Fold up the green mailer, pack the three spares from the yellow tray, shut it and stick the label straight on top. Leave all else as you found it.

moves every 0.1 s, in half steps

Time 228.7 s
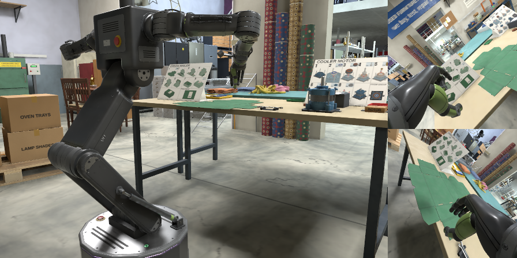C510 R551515641499598517496482598041t515519624i521575625m504575625r487575622l473577609e549456535 L427474735536590523423543452046t513495621i515412622m506456574r490459566l479461560e329465677

L502506498498500500500
L504510498e506512504
L506516500496498500500e504512504
L510518499e504514504
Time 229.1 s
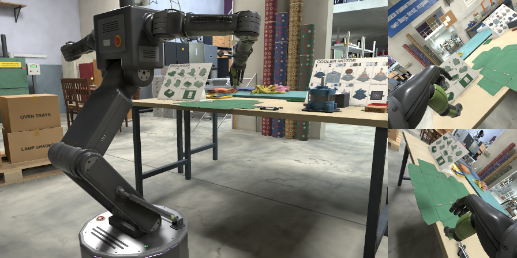C510 R551515641499598517496482598041t515519624i521575625m504575625r487575622l473577609e549456535 L428477735536591521424542451046t513495621i515412622m506456574r490459566l479461560e330467678

L512522497496500500500e506514506
L514524495494500500500e506514506
L518530495494500500500e513516509
L521532492496502500500e511518507
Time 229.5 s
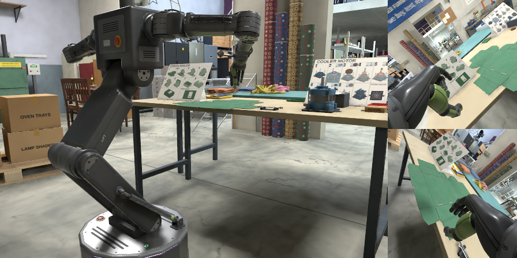C510 R551514641499598518496482598041t515519624i521575625m504575625r487575622l473577609e549456535 L431483734536592517424539449046t513495621i515412622m506456574r490459566l479461560e332470679

L523532490494502500500e513518509
L525534488494502500500e517520511
L531534488494502500500e519518515
L535534483496504500500e519518515
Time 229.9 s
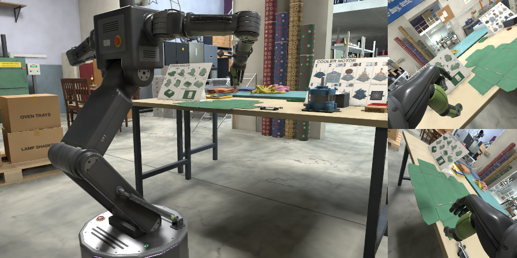C510 R551515641499598517496483598041t515519624i521575625m504575625r487575622l473577609e549456535 L437491732535593512422537449046t513495621i515412622m506456574r490459566l479461560e335473682

L535534481496506502500e523518516
L537534479496506502500e523516516
L538532479496506502500e525514518
L540532475498506504500e528512520
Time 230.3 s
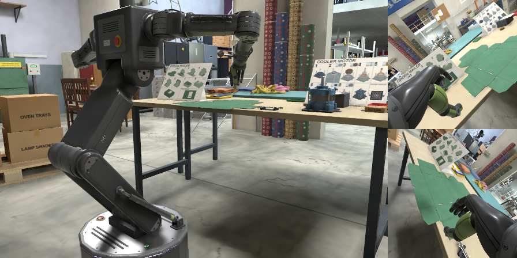C510 R551514641499598517496483598041t515519624i521575625m504575625r487575622l473577609e549456535 L446499728534594508419533451046t513495621i515412622m506456574r490459566l479461560e340477686

L540528475500508504500e526508520
L538526475500508504500e526504520
L534526475500508504500e528500520
L532524473500508506500e521498518
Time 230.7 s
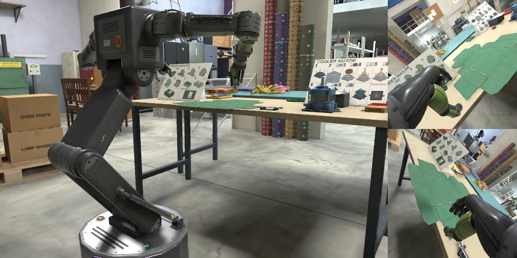C510 R551515641499598517496483598041t515519624i521575625m504575625r487575622l473577609e549456535 L455506722531595506415530456046t513495621i515412622m506456574r490459566l479461560e346478690

L530520476502508506500e523498518
L526518478502508504500e523496516
L523516480502508504500e521492516
L519514483504506506500e519494515
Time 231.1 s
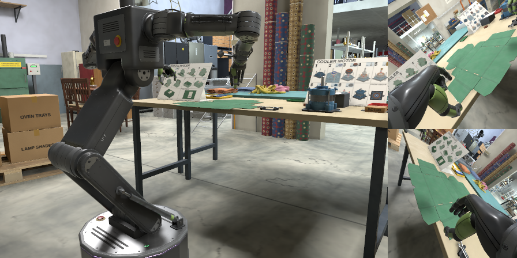C510 R551515641499598517496482598041t515519624i521575625m504575625r487575622l473577609e549456535 L461511718527596506412527462046t513495621i515412622m506456574r490459566l479461560e351477694

L515512485504506506500e517496513
L513510485502506504500e515494511
L511510489502504502500e513494509
L507506491502502502500e511494507
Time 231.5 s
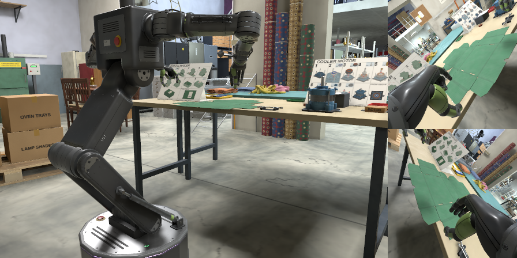C510 R551514641499598518496482598041t515519624i521575625m504575625r487575622l473577609e549456535 L464514715524597507409525466046t513495621i515412622m506456574r490459566l479461560e355476697

L504504494502502502500e508496505
L502502494502502502500e506498504
hold
L500498498
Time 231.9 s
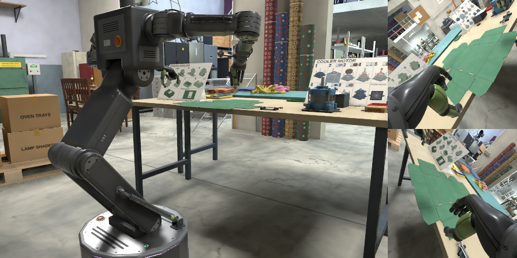C510 R551515641499598518496482598041t515519624i521575625m504575625r487575622l473577609e549456535 L465515714523597508408524468046t513495621i515412622m506456574r490459566l479461560e356475698

hold
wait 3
L498496498
L496496498
hold
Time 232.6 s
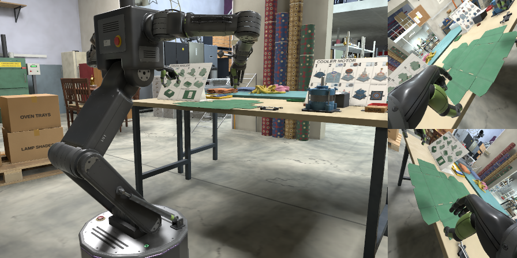C510 R551515641499598518496482598041t515519624i521575625m504575625r487575622l473577609e549456535 L465514714523597508408524468046t513495621i515412622m506456574r490459566l479461560e355475697

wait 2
Li500499500m500500501
Lt501504502i501495502m500499512r500501505l500500501
Lt501509503i503489503m498486535r499501523l501502514
Lt502514502i505486502m498463546r497474549l499490538
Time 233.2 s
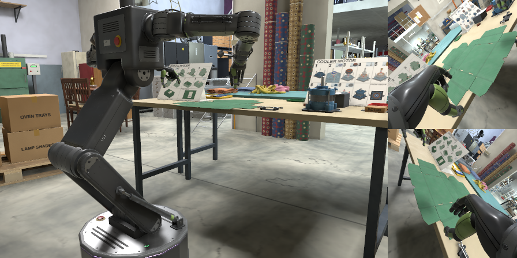C510 R551515641499598518496482598041t515519624i521575625m504575625r487575622l473577609e549456535 L465514714523597508408524468061t514502624i517402625m505450601r490462584l480464570e355475697

Lt501512500i505492501m498443535r496442548l494458546
Lt500507499i503495499m500459515r499442527l492436526
Lt500503499m500476501r500460504
Lm500489499r501482498l499477494
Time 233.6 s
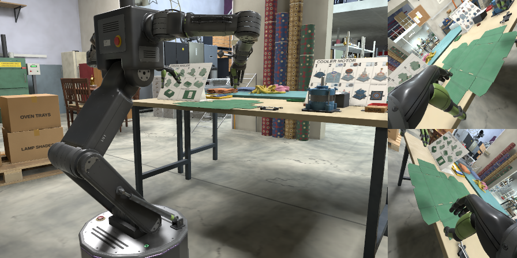C510 R551515641499598518496482598041t515519624i521575625m504575625r487575622l473577609e549456535 L465514714523597508408524468096t515512623i521398625m504399626r488398622l472402605e355475697

Lr500492499l500492496
Ll500495497 B503499502
B513496508
B526493517
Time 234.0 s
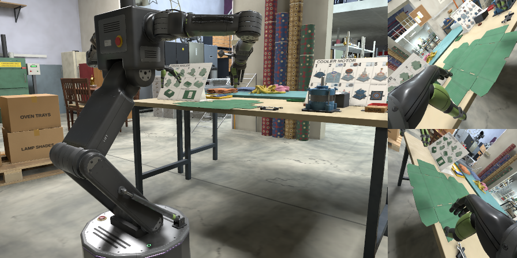C510 R552514644499598518494482598041t515519624i521575625m504575625r487575622l473577609e552456537 L465514716523597509409525466096t515512623i521398625m504394625r488393622l472396602e356475698

B537490525
Ll500501501 B546488531
B550487533
Ll501500500 B550487533
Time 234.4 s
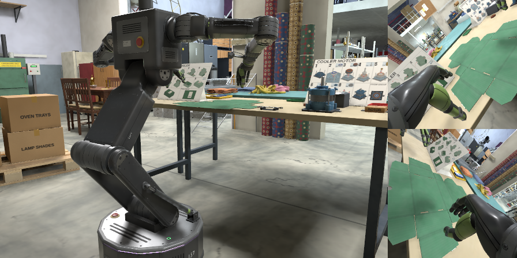C510 R565515668497598517485483597041t515519624i521575625m504575625r487575622l473577609e572456560 L472515732522597510413524458096t515512623i521398625m504394625r488393622l472396602e363475702

B546488530
B537491525
Ll499500500 B526494518
Ll499500500 B513497509
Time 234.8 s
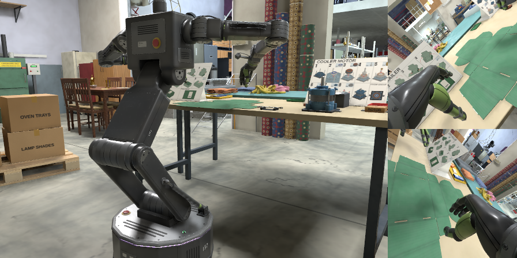C510 R572515686496598517478483596041t515519624i521575625m504575625r487575622l473577609e588456580 L474515743521597512416524452096t515512623i521398625m504394625r488393622l472397603e368475706

hold
hold
Ll500498499
hold
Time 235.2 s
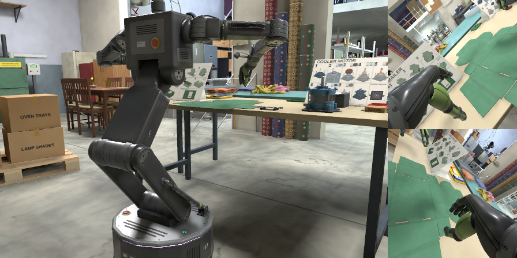C510 R571514685496598517478482596041t515519624i521575625m504575625r487575622l473577609e588456581 L473514742521597512416524452096t515512623i521398625m504394625r488393622l472397603e368475706

hold
hold
hold
hold
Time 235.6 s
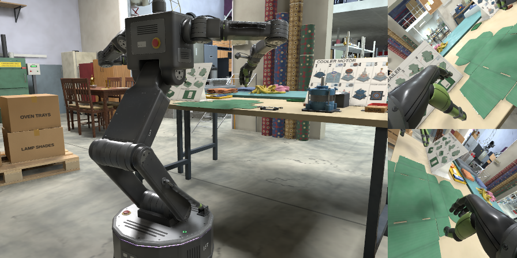C510 R571515686496598517478483596041t515519624i521575625m504575625r487575622l473577609e588456581 L474514743521597512416524452096t515512623i521398625m504394625r488393622l472396602e369475707

hold
hold
hold
hold
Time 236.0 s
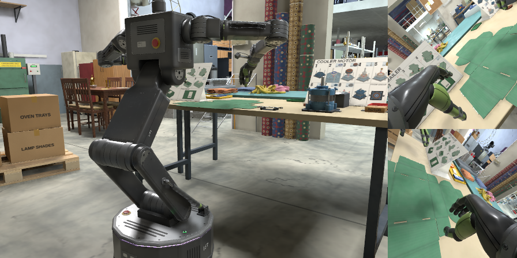C510 R571515686496598517478482596041t515519624i521575625m504575625r487575622l473577609e588456581 L474514743521597512416524452096t515512623i521398625m504394625r488393622l472396602e369475707

hold
L500498498
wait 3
R544508499494492496500 L511506455500502500500
R590518497488484495500 L523514412500506500500
